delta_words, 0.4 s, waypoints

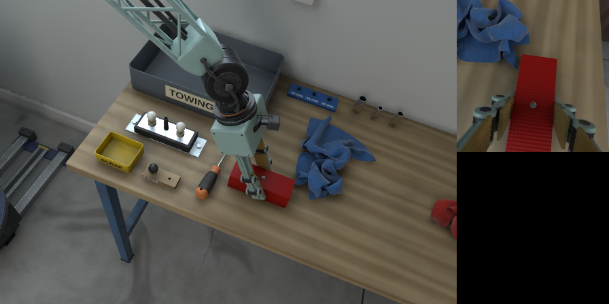R 181 789 472, 39 91 -15, -35 0 -94, 57. Camera 825, 10 81 57, 99 -12 0

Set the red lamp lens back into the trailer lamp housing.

R left 14 up 53 away 8 tipaway 0 close 4
